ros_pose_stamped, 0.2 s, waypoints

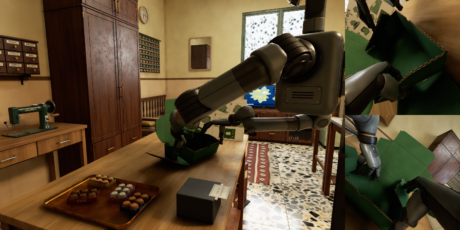R 499 -131 94, 40 6 -91, 91 11 41, 96, tips 17 -13 122, 29 107 123, 6 106 124, -18 106 121. L 597 79 25, 32 26 -91, -22 96 20, 21, tips 22 -38 125, 24 -50 116, 6 -100 124, -16 -81 121. Camera -72 909 400, 62 -77 -15, -78 -63 -1
right_pose: {position: {x: 0.4988, y: -0.1313, z: 0.0944}, orientation: {x: 0.647, y: 0.734, z: 0.158, w: 0.135}}
right_gripper: {position: 0.0960}
right_thumb: {thumb_x: 0.0174, thumb_y: -0.0127, thumb_z: 0.1220}
right_index: {index_x: 0.0291, index_y: 0.1067, index_z: 0.1232}
right_middle: {middle_x: 0.0056, middle_y: 0.1062, middle_z: 0.1244}
right_ring: {ring_x: -0.0179, ring_y: 0.1062, ring_z: 0.1212}
left_pose: {position: {x: 0.5968, y: 0.0787, z: 0.0252}, orientation: {x: -0.090, y: 0.974, z: 0.118, w: 0.174}}
left_gripper: {position: 0.0206}
left_thumb: {thumb_x: 0.0223, thumb_y: -0.0376, thumb_z: 0.1245}
left_index: {index_x: 0.0239, index_y: -0.0496, index_z: 0.1155}
left_middle: {middle_x: 0.0056, middle_y: -0.0999, middle_z: 0.1239}
left_ring: {ring_x: -0.0157, ring_y: -0.0813, ring_z: 0.1211}

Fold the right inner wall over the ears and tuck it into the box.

right_pose: {position: {x: 0.5049, y: -0.1230, z: 0.0911}, orientation: {x: 0.650, y: 0.737, z: 0.143, w: 0.123}}
right_gripper: {position: 0.0824}
right_thumb: {thumb_x: 0.0163, thumb_y: -0.0017, thumb_z: 0.1230}
right_index: {index_x: 0.0281, index_y: 0.0947, index_z: 0.1242}
right_middle: {middle_x: 0.0056, middle_y: 0.0941, middle_z: 0.1244}
right_ring: {ring_x: -0.0169, ring_y: 0.0952, ring_z: 0.1212}
left_pose: {position: {x: 0.5972, y: 0.0828, z: 0.0141}, orientation: {x: -0.087, y: 0.974, z: 0.130, w: 0.165}}
left_gripper: {position: 0.0059}
left_thumb: {thumb_x: 0.0259, thumb_y: -0.0617, thumb_z: 0.1150}
left_index: {index_x: 0.0230, index_y: -0.0390, index_z: 0.1103}
left_middle: {middle_x: 0.0056, middle_y: -0.1035, middle_z: 0.1245}
left_ring: {ring_x: -0.0153, ring_y: -0.0811, ring_z: 0.1211}
